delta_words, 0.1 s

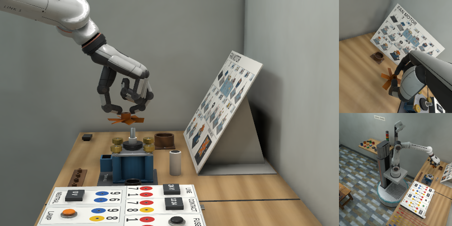R -112 271 1383, 0 100 1, 98 0 22, 8, tips 25 45 155, 26 85 156, 9 63 89, -14 60 80, -31 59 72. Base. Camera 390, 0 19 98, 100 0 0

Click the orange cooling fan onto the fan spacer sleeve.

R right 7 up 15 near 48 tipnear 1 close 8t501510496i501491496m500500500r500500500l501499500 B500500500
